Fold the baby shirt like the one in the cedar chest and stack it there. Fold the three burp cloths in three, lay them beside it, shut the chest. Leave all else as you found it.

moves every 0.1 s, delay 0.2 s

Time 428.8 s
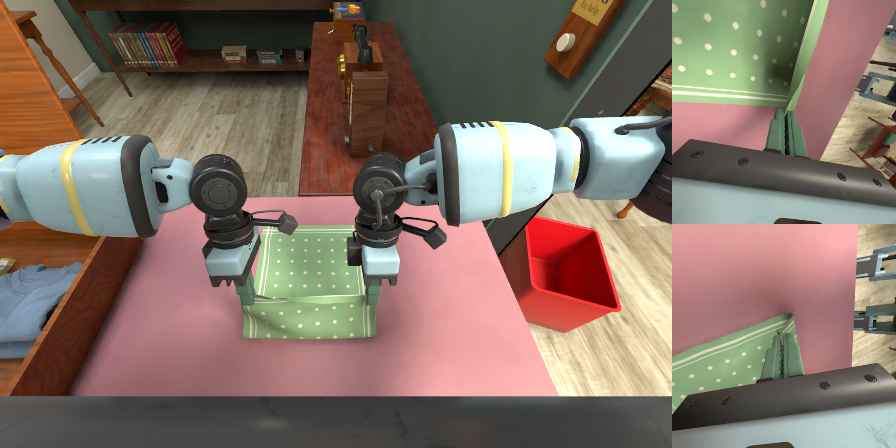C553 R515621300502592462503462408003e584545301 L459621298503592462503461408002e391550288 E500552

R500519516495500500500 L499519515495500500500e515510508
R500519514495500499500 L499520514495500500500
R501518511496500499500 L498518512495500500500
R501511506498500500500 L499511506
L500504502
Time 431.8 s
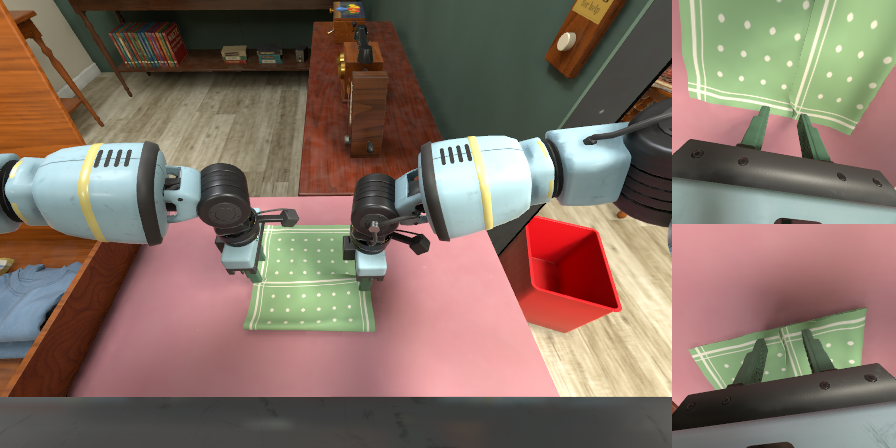C553 R513634318500600500504500400047e580545301 L458630319500600500504500400038e392549289 E500552

R499500517 L499501519
R499501516 L498501519e507498504
R499500515500500500491 L498501519
R499496517 L499500520
R500493520 L499500520
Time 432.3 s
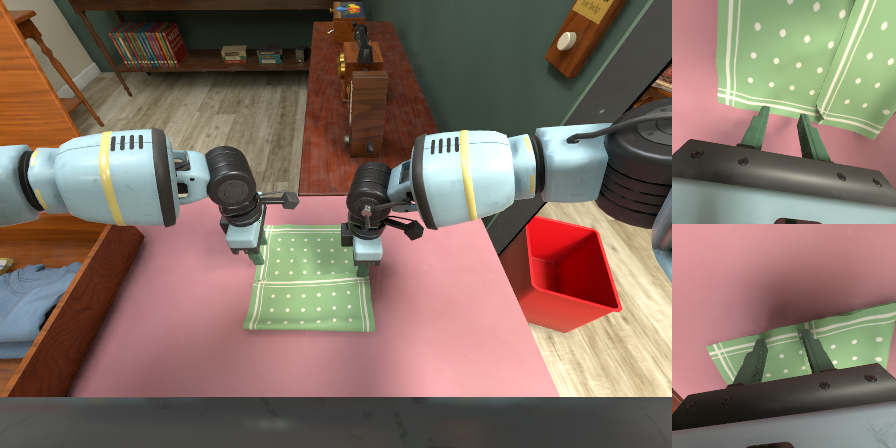C553 R513635327500600500504500400047e577546302 L457630329500600500504500400038e396549291 E500552

R500492523 L499501519
R499492525 L498501518
R498493526501500500500 L498501517
R499496526 L499500517
R499498525 L499500516
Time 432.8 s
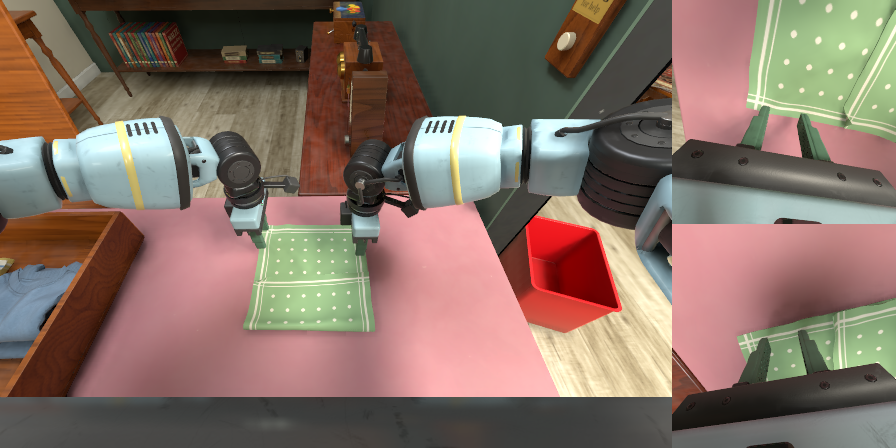C553 R512632339500600499504499400038e573547303 L456631340500600500504500400038e401551294 E500552

R499498522 L499500514
R499499513 L499501508
hold
hold
hold
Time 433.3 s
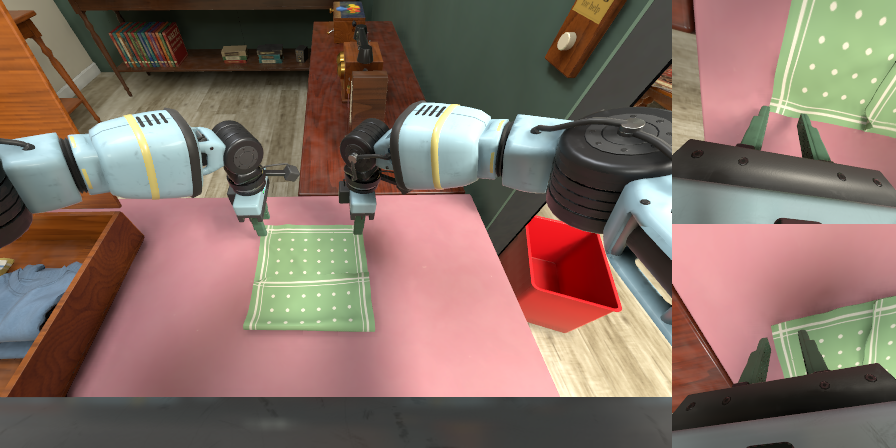C553 R512631349500600500504500400038e568550303 L455631347500600500504500400038e404552295 E500552

R501504501 L500504502
R501509501 L500509503500499500500
R500512500500499500500 L500512503
R500512500 L500511503500499500500e504503501
R501512500500499500500 L500511501
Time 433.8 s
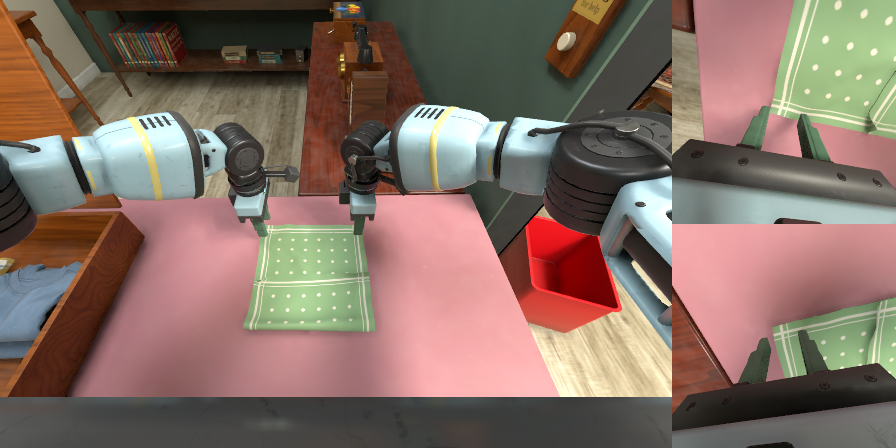C553 R512632350500600500504500400038e567551303 L455633347500600500504500400038e405553295 E500552

R501510500500499500495 L500510500500499500495
R500506499 L500506499
R500502497500500500493 L500503498500500500492
R500503496 L500503497
R500503497500500500496 L500503497500500500494
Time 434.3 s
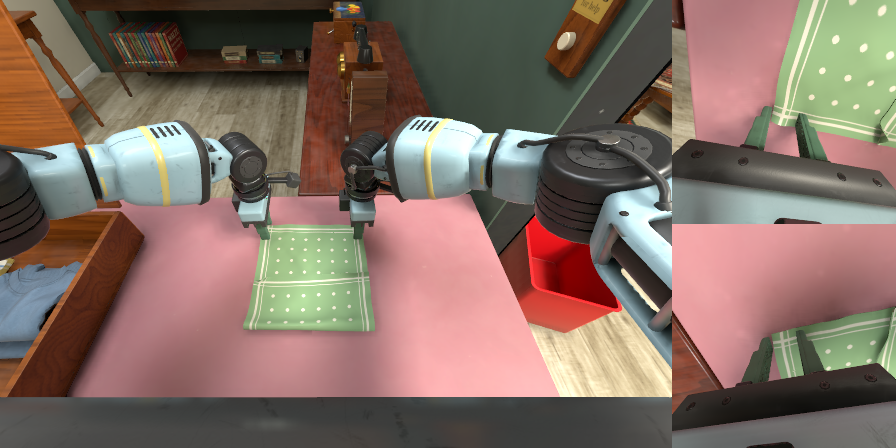C553 R512637350500600500506500400033e566554303 L455637348500600500506500400033e406555296 E500552

R500503497 L500503496
R500503497500500500495 L500503497500500500495
R500503496 L499503496
R501503496500500500493 L499503497500500500494
R501502497 L499503497
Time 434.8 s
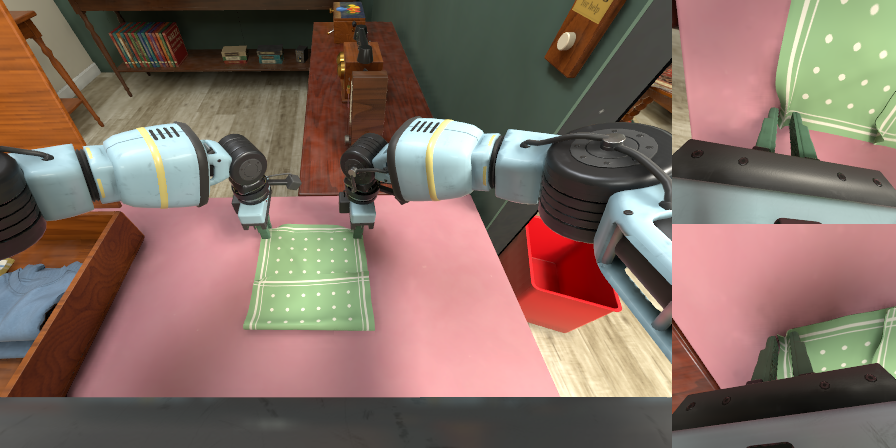C553 R512637348500600500506500400017e568553303 L455637346500600500506500400017e405555295 E500552

R500502498500500500497 L500503498500500500497
L500502498
R500501499500501500495 L500502499500500500495
L500502499
R500501499 L500501498
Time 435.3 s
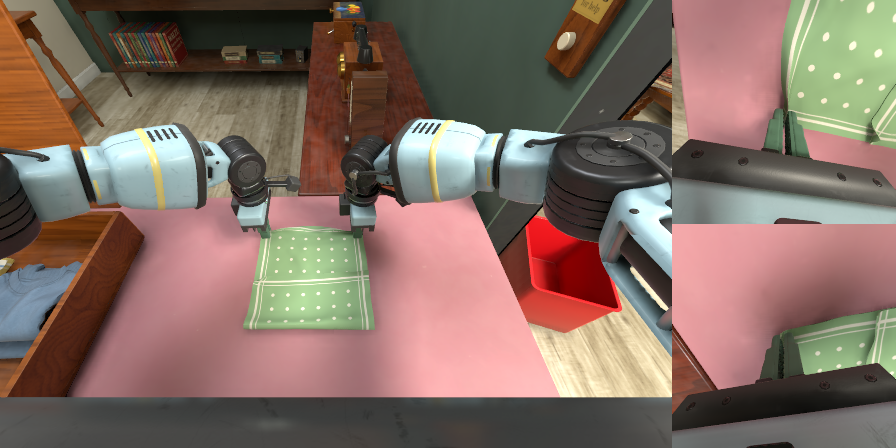C553 R512637347500600501506501400004e568553303 L455637345500600500506500400005e404555295 E500552

hold
hold
hold
R501494495 L499494496501500500500
R501486491501500500500 L500486492502500500500
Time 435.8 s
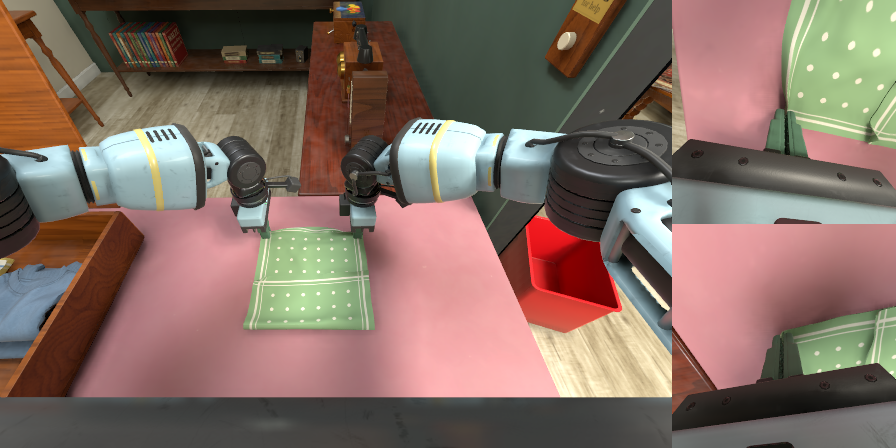C553 R512637347500600501505501400003e569553303 L455637345500600500506500400002e404555295 E500552

R501479487503500500500e513478499 L501480488503500500500
R500478482504500500500 L501478483504500500500
R501478477505500500500 L500478477505500501500
R502480471506500500500 L501479472506501501500e480482490
R502480465508500501500 L501480466508500500500e480483489
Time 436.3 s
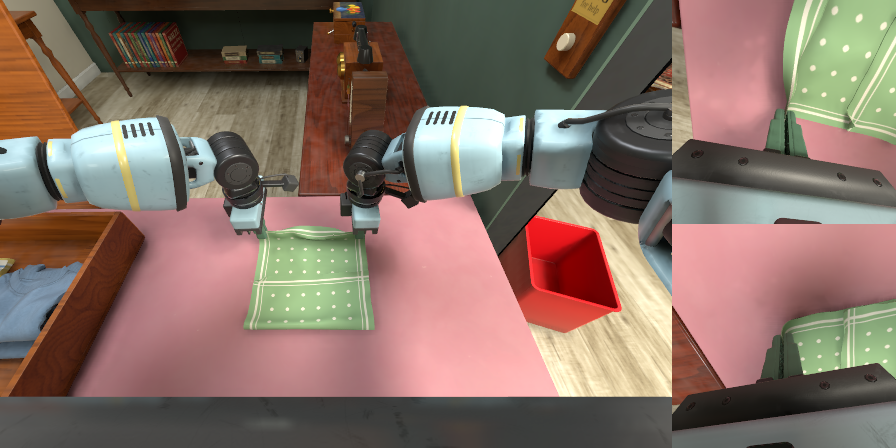C553 R513629340500600506505506400003e574545303 L456629339500600506506506400002e399550293 E500552

R503482460509500500500 L501482461509500500500e479487487
R503486456510500500500 L502486456510500501500e482491488
R502490453510500500500 L502490454510500501500e488495491
R503496452510500500500 L502497453510500500500e491501493
R503500453511500500500 L502501454511500500500
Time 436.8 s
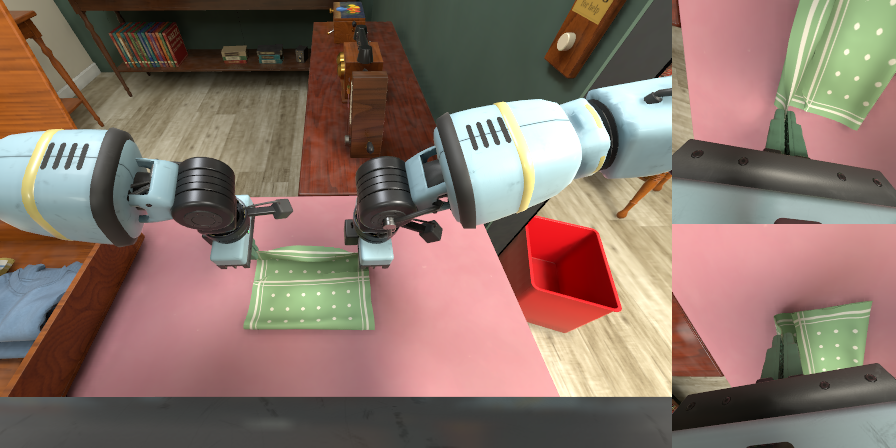C553 R514618317499597525505525403003e584531300 L457619316498597525505525403002e387542285 E500552

R502505459511500500500 L502506460511500501500
R502511468509501500500 L501510469509500501500
R501514483506501501500 L501514482506500500500
R500517494503500500500 L501516494503500500500
R500518499 L500518500
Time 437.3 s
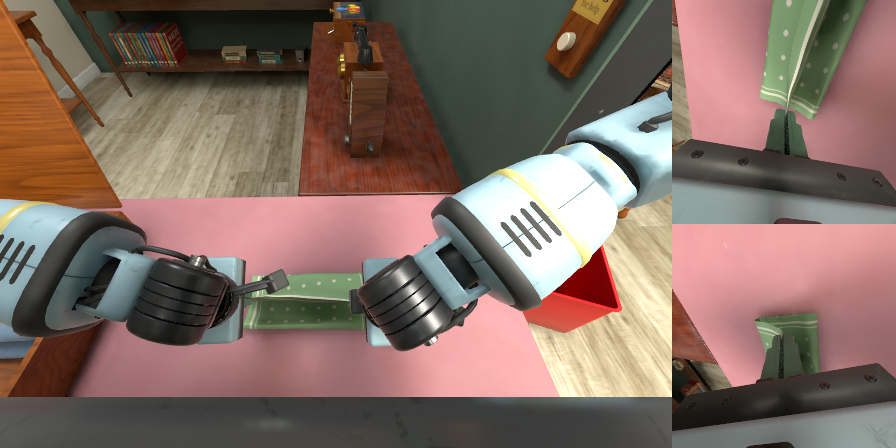C553 R515622298498591541505541409003e579534301 L458622297498591541505541409002e387548285 E500552

R500518500 L500518501
R500517500e496511502 L500518500e503510501
R500515501e496509501 L500516500e503507502
R500510500e498506501 L500510500
hold
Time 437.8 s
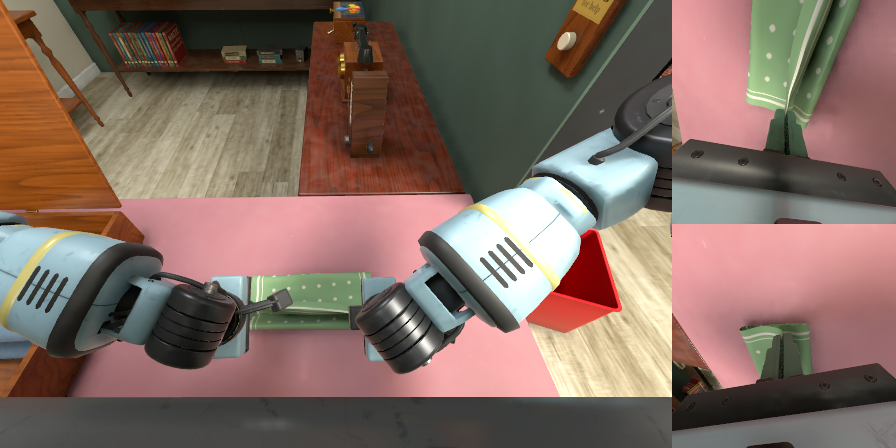C553 R515630298498591542505542410003e576540302 L458631297498591542505542409002e388553286 E500552

hold
hold
hold
R500500498497500500514 L500500498498500500514
R500501495494500500524 L500501495494500500524
R499501493491500500500 L501501493490500499500
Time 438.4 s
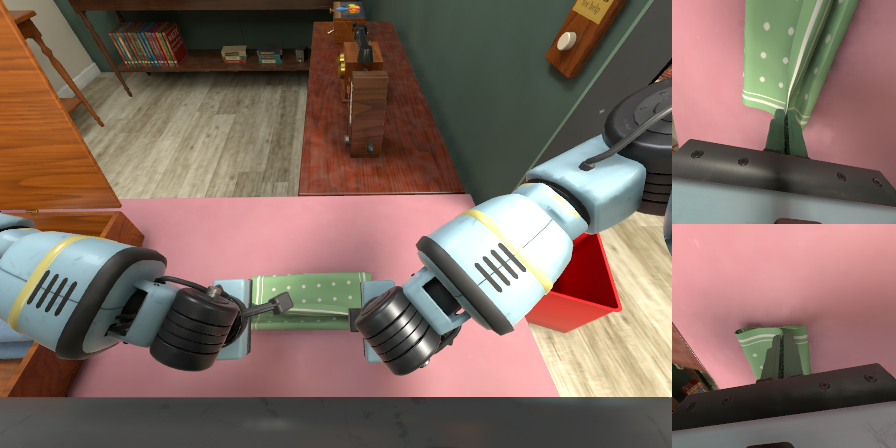C553 R515632297498591540505540409008e576541302 L458632297498591541505541409013e389554286 E500552

R498501490488500500507 L503501491488500499504
R497500488486500499500 L505500488486500499500
R496499487486500499500 L506499486486500500500
R495497486487500500500 L506498487487500500500
R496496486488500500508 L505497487488500499508
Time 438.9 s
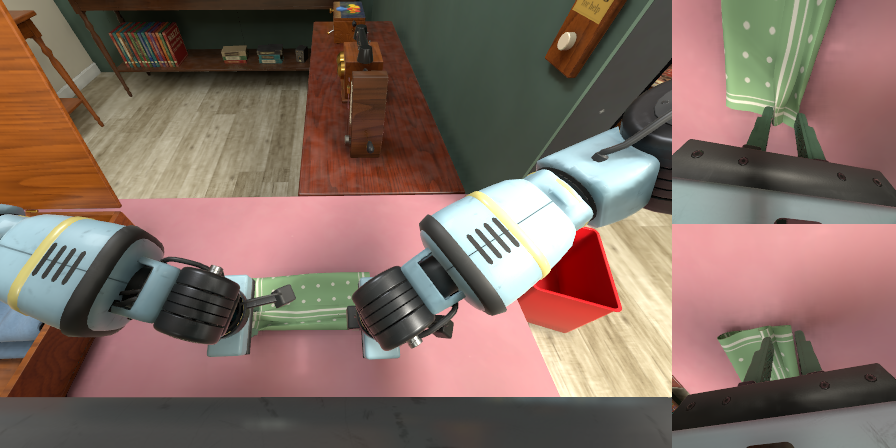C553 R514632293499598522506522403030e578541302 L460632292499598522505522403030e388552286 E500552

R497493490488500499500e502494500 L503493490488500499500
R498491494489500499500e502493499 L502491494489500500500
R498493497493500500500 L501493498493500500500
hold
hold
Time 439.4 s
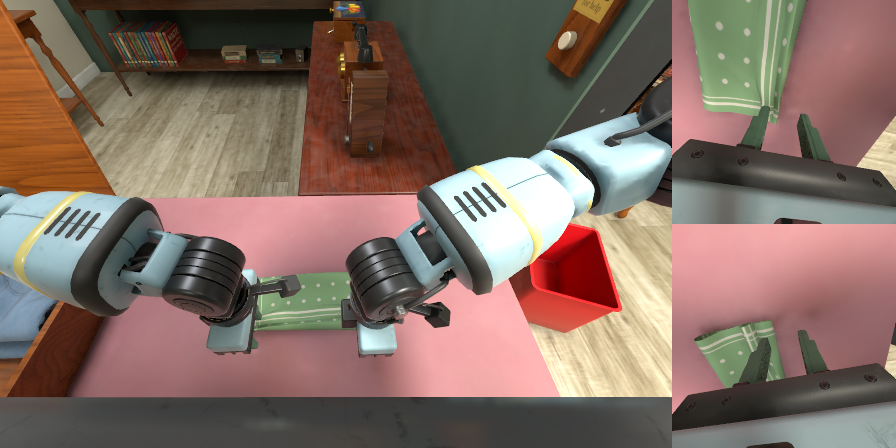C553 R512629288500600501505501400038e579539302 L462629287500600501505501400038e389550287 E500552

hold
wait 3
R495500509500500500462 L504500507500500500462
R491499518 L508499514
R489499523 L509499519
R489500524 L508500520
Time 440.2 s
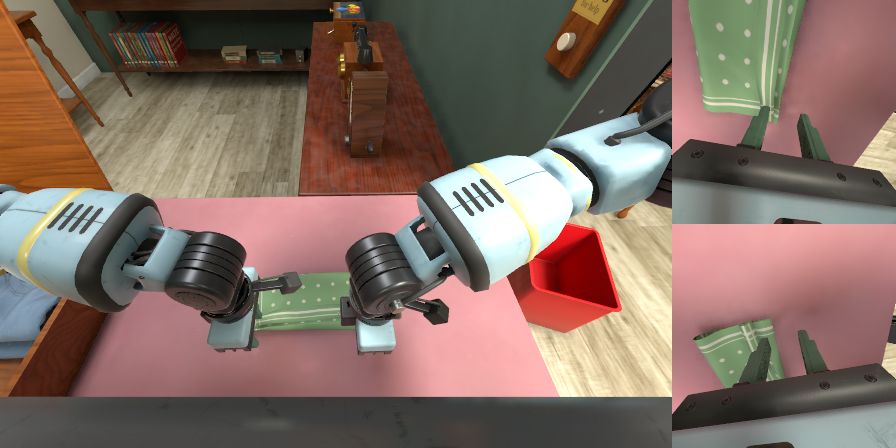C553 R512629289500600500505500400038e579539302 L462629288500600500506500400037e390550287 E500552

R490501525 L505501520e507497505
R492502524e493501501 L502503519e505497504
R495505523 L500505518
R498508521 L499508516
R501510512 L499510509
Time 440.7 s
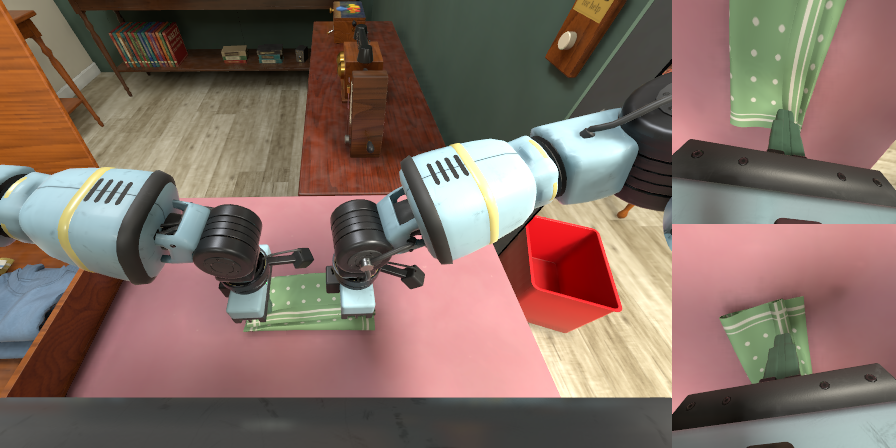C553 R506629302500600500506500400000e575540302 L465630299500600500505500400000e394548290 E500552

R501509503 L500509502
R500508498 L501508499
R500507498 L500507498
R500505495 L500504495
R500502490 L500501491
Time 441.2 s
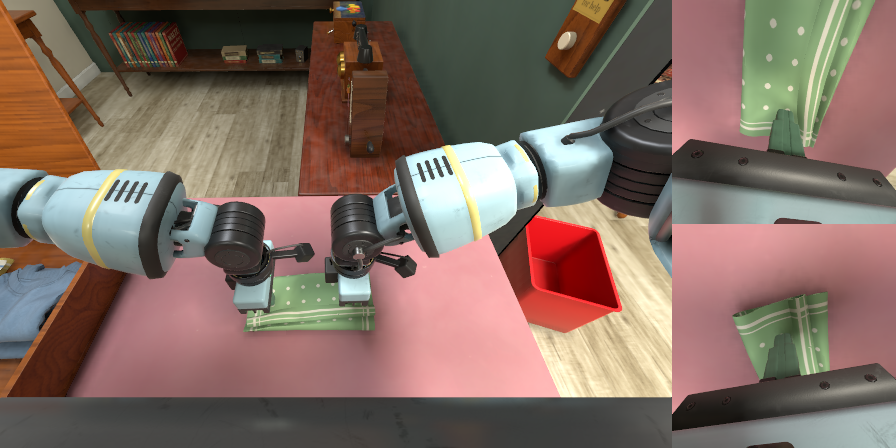C553 R506634306500600500506500400000e574543303 L465634302500600499505499400000e395551290 E500552

R501500487 L500500488
R501499486 L500500487
R501500486 L501500486
R501500485 L501500486
R501500485 L501500486
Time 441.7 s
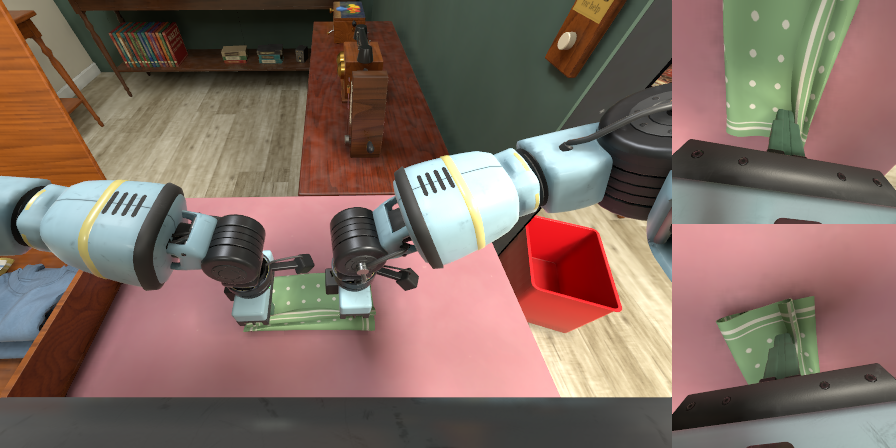C553 R506635301500600500506500400000e574543303 L465635298500600500506500400000e394552290 E500552

R501499485 L500500486
R501499486e498496500 L500499486e500498500
R501499486 L500498487
R501498487 L501498488
R500497488 L500498488
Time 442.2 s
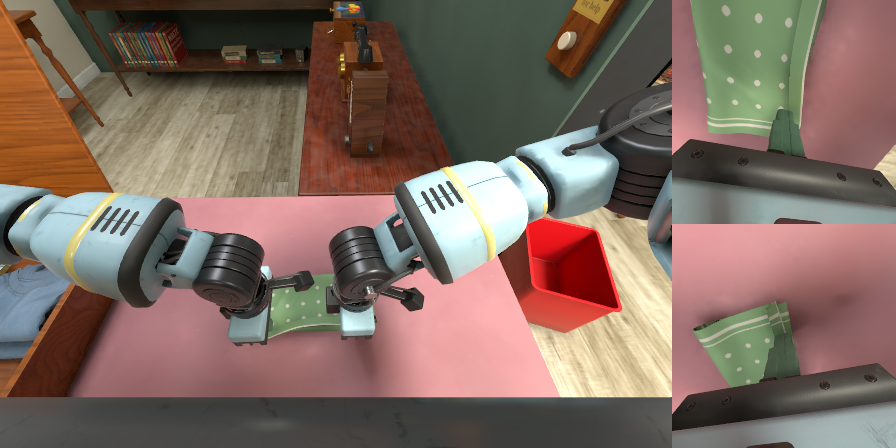C553 R507634293500600500506500400000e574543303 L466635289500600500505500400000e394552290 E500552

R500492491 L500493491
R501489494500500500540 L500488494500500500540
R506490499500500500540 L496490499500500500540
R510494505500500500540 L491494504500500500540
R512496509500500500532 L489496508500500500533
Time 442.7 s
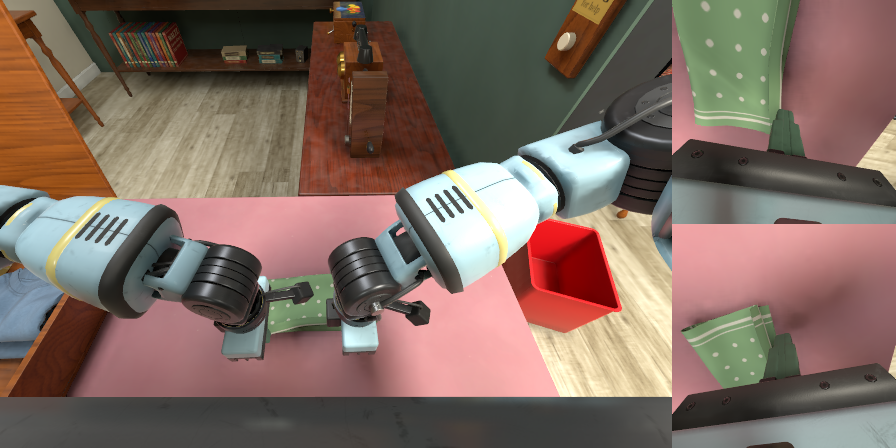C553 R507631288500600500506500400002e574541303 L466632285500600500505500400000e394552290 E500552

R512496509 L489496508
R508498505
L498499501
R500500500
hold
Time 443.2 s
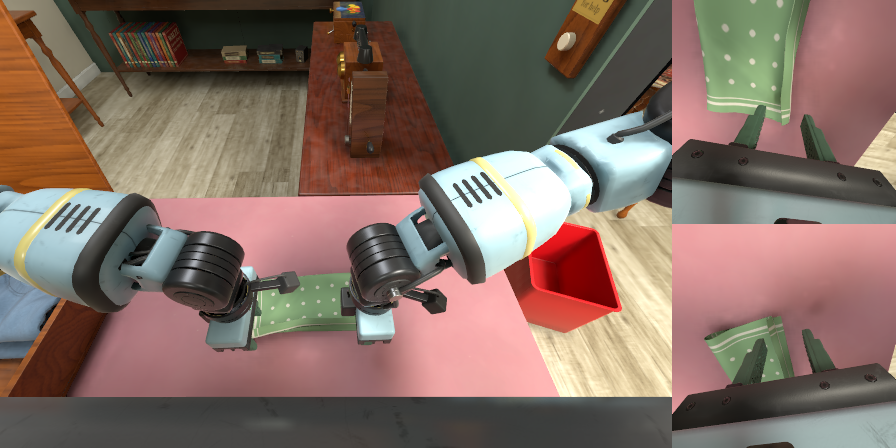C553 R513629291500600500506500400048e580539301 L461629287500600500506500400048e389549286 E500552

R500501501 L500501501
R500505504501500500500 L499505503501499500500
R499510508502499500500 L497510505502498500500
R499513509502499500500 L497513505502497500500
R499514507502499500500 L498515504502497500500
R499514504502499500500e495505501 L499514503502498500500e503506502
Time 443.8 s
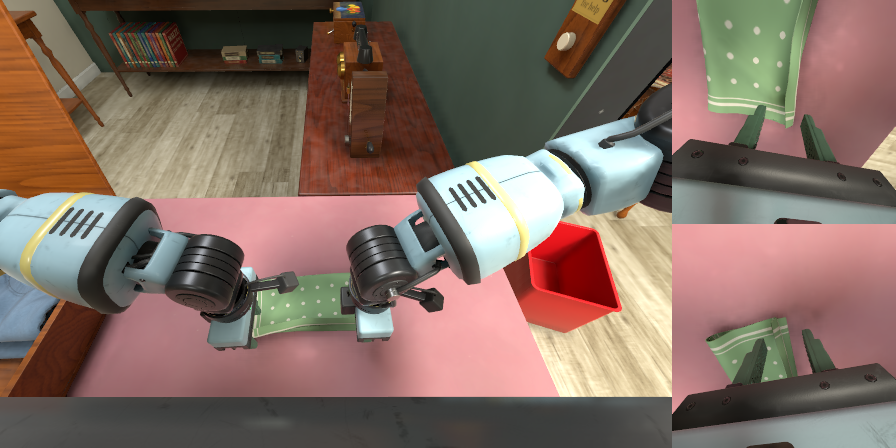C553 R512632293500600502506502400048e580540301 L460632289500600502507502400048e388551286 E500552

R500512502502499500495 L500512501502499500496
R500507502501500500500 L500507501501499500500
R500503502500500500494 L500503501500499500494
R500502502 L500503502499500500500
R500502502499500500494 L499503502499500500494
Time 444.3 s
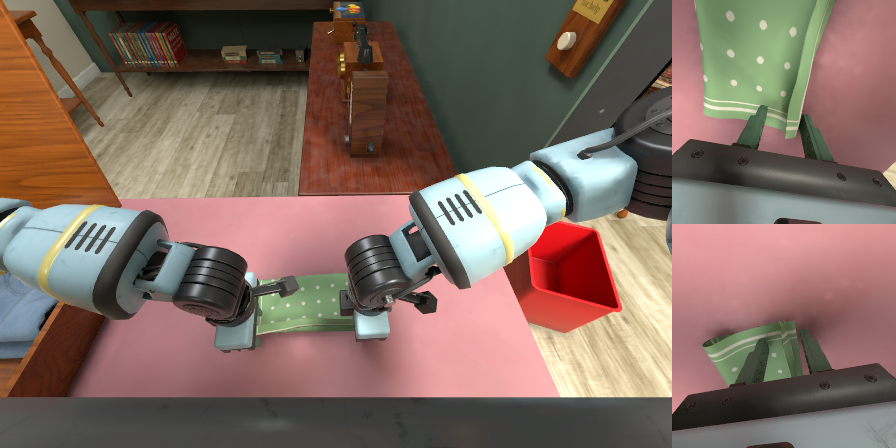C553 R512637296500600505507505400040e578543302 L460637290500600505511505401040e389553287 E500552

R500502503 L499503502
R500502503500500500496 L499504502499500500496
R500503503
R500503503499500500495 L499504502499500500496
R500502504 L499504503
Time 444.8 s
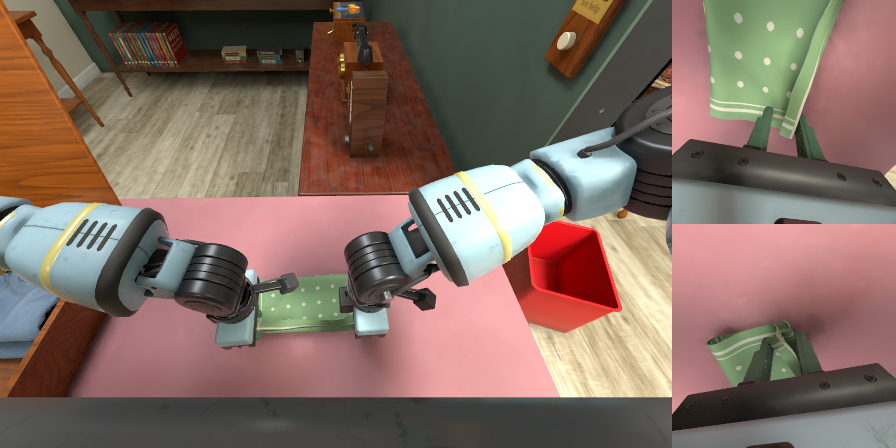C553 R512637297500600505508505400030e578543302 L460637291499600505511505401030e389553287 E500552

R500503504500501500496 L499504503499500500496
R500503504 L499504504
R501503503500500500495 L499504503499500500494
R501503504 L499504503
R501503503499500500493 L499504503499500500492
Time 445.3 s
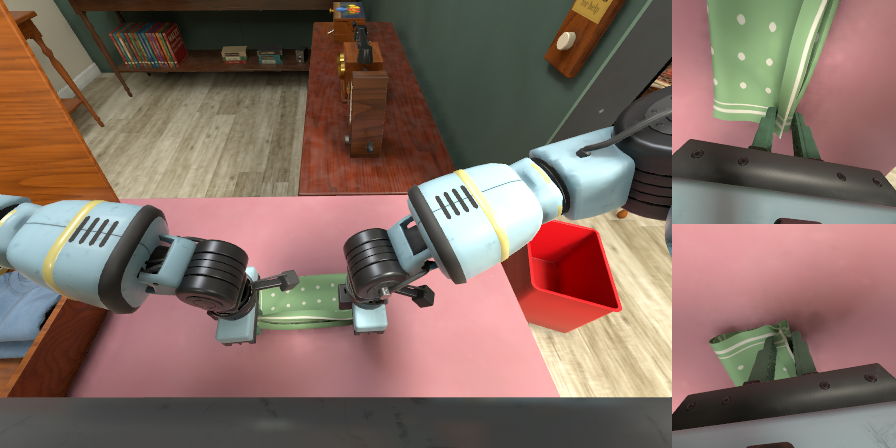C553 R512637298500600505507505400018e578543302 L460637293499600505510505401018e389553287 E500552

R501503503 L498504503
R501503502499500500493 L498504503500500500493
R501503502500500500493 L498503503500499500493
R501503502500500500495 L498503503500499500494
R501502502499501500495 L499503503500500500495
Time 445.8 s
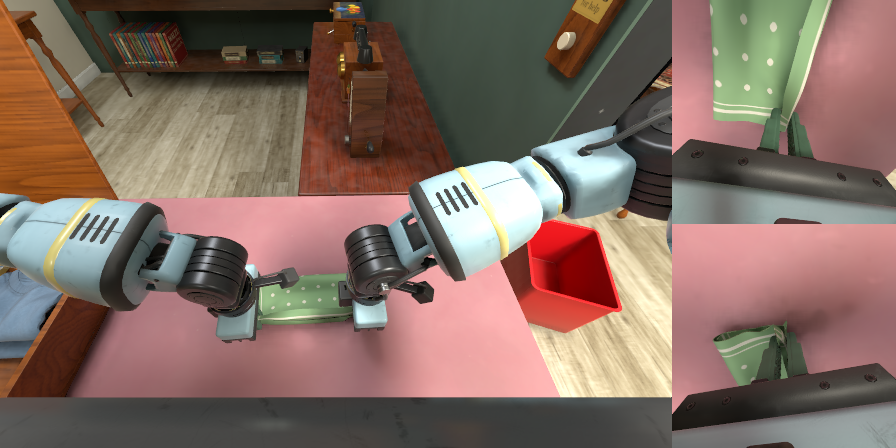C553 R511636299500600505508505400010e578543302 L460637294500600505510505401011e389553287 E500552

R501502502
R501502502500500500500
L498503501
hold
hold
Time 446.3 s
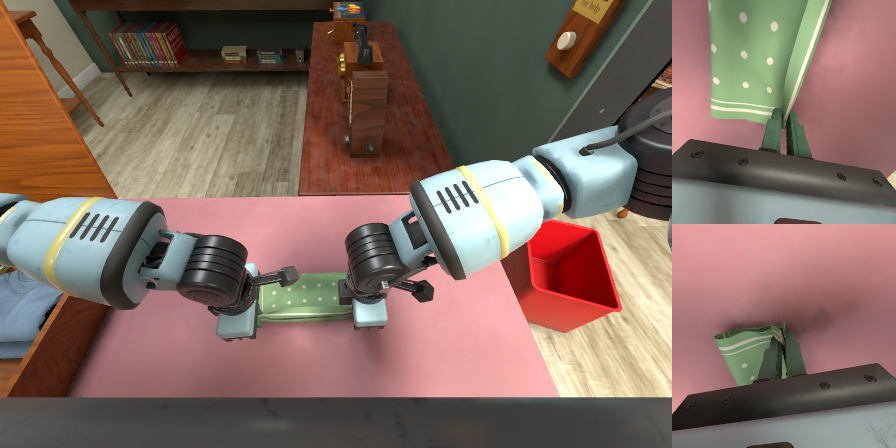C553 R511636300499600505508505400007e578543302 L460637294500600505510505401009e389553287 E500552

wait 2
R501492502499500499500 L499493502498500501500
R501482503497499499500 L499482503497500501500
R501475504497499499500 L500474504497500500500
R501472505497499500500 L500472504497500499500
R500471507e505481497 L499471507e498480498
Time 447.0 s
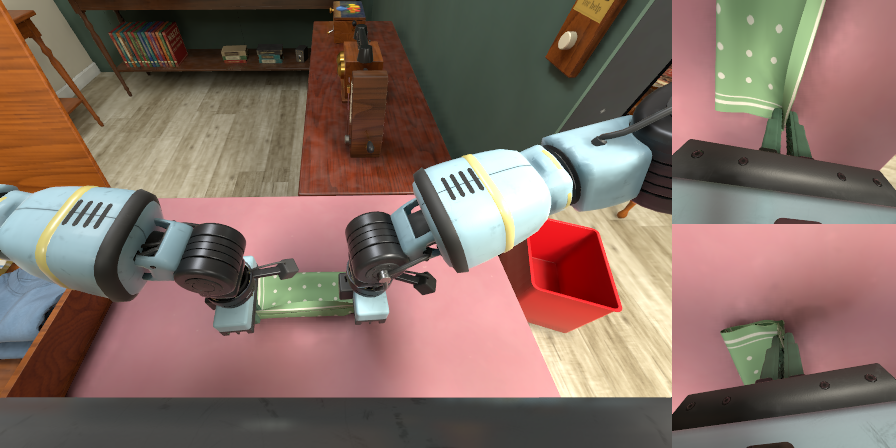C553 R512630300500600502508502400004e580539301 L460630295500600502510502401008e388549286 E500552

R500471510 L499471510
R500471511 L499471511
R500472511 L499472511
R500472510 L499472510
R500473509 L499472509
